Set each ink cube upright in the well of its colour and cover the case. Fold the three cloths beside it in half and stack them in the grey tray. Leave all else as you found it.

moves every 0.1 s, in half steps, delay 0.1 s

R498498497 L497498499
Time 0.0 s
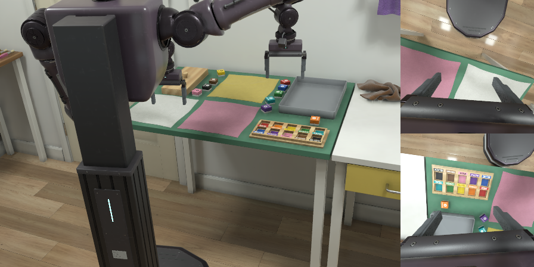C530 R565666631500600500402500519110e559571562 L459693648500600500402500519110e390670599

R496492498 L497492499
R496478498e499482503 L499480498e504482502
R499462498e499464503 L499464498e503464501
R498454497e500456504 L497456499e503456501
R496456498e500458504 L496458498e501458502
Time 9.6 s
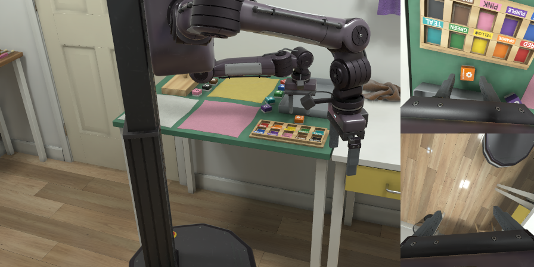C530 R575655478500600500492500600110e506560466 L581709642501600500404500529052e492660650

L498502501
hold
hold
L498506501
L498516501
L498524501
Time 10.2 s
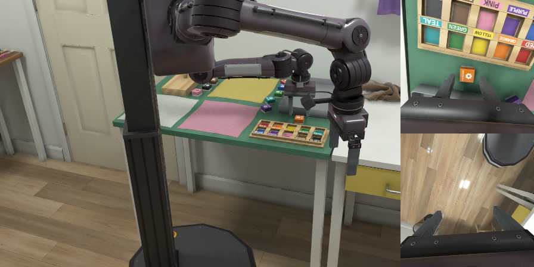C530 R575655478500600500492500600110e506560466 L581710642501600500404500529052e492660649

L500526500498500501500
L498520501
L498510501
hold
hold
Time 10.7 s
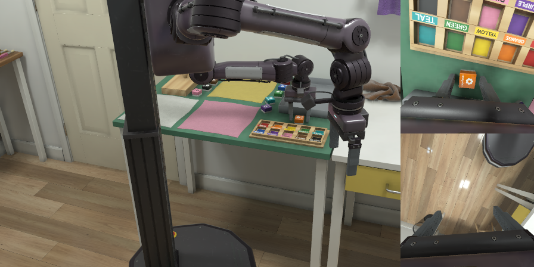C530 R575655478500600500492500600110e506560466 L581716642500600500404500528052e492660647

hold
L498498501500500500495
hold
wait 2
L499500503500500500495
hold
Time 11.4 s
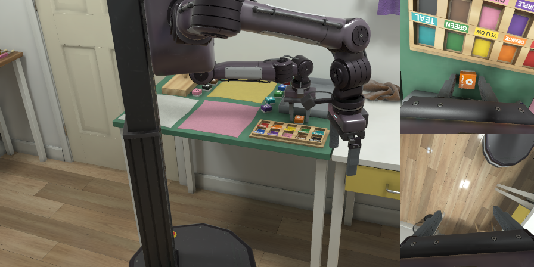C530 R575655478500600500492500600110e506560466 L581716642500600500404500529047e492660647

L498498501500500500495
hold
L497498502499500498495
hold
L498500501500500500495
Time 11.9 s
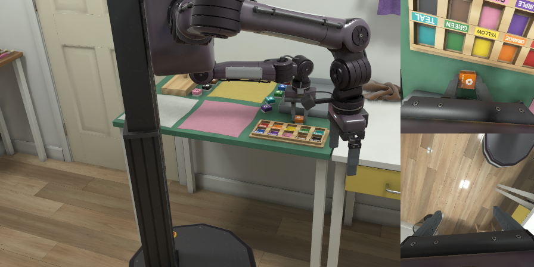C530 R575655478500600500492500600110e506560466 L581716642500600500404500528033e492660647

hold
hold
hold
hold
hold
L498490501
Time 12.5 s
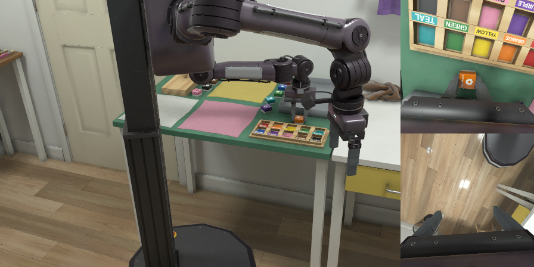C530 R575655478500600500492500600110e506560466 L581716642500600500404500529032e492660647

L498480501
L497474502
L496468500
L489466497500502500500
L477470493500504500500
